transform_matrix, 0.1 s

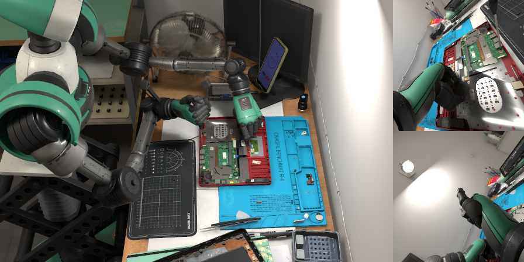R 465 75 214, 91 22 34, 19 -98 11, 0, tips 54 100 77, 23 46 57, 6 44 53, -12 42 48, -29 40 45. L 547 111 10, 1 -1 -100, -26 96 -2, 1, tips 18 -35 107, 18 -59 108, 6 -43 74, -10 -40 66, -22 -39 60. Base. Camera 439 -1183 1246, -2 73 -68, 100 -3 -6
right matrix: -0.358 0.188 0.915 0.465 0.040 -0.976 0.216 0.075 0.933 0.114 0.341 0.214; gripper: 0.000; thumb: 0.054 0.100 0.077; index: 0.023 0.046 0.057; middle: 0.006 0.044 0.053; ring: -0.012 0.042 0.048; little: -0.029 0.040 0.045
left matrix: -0.965 -0.262 0.009 0.547 -0.262 0.965 -0.015 0.111 -0.005 -0.016 -1.000 0.010; gripper: 0.001; thumb: 0.018 -0.035 0.107; index: 0.018 -0.059 0.108; middle: 0.006 -0.043 0.074; ring: -0.010 -0.040 0.066; little: -0.022 -0.039 0.060
base: 0.000 0.000 0.000

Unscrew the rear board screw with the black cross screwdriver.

right matrix: -0.362 0.200 0.910 0.468 0.035 -0.973 0.228 0.076 0.932 0.114 0.345 0.212; thumb: 0.055 0.100 0.077; index: 0.023 0.048 0.055; middle: 0.006 0.045 0.053; ring: -0.012 0.043 0.048; little: -0.029 0.040 0.046
left matrix: -0.965 -0.262 0.001 0.546 -0.262 0.965 -0.003 0.112 0.000 -0.003 -1.000 0.003; thumb: 0.018 -0.035 0.106; index: 0.017 -0.061 0.109; little: -0.021 -0.039 0.060
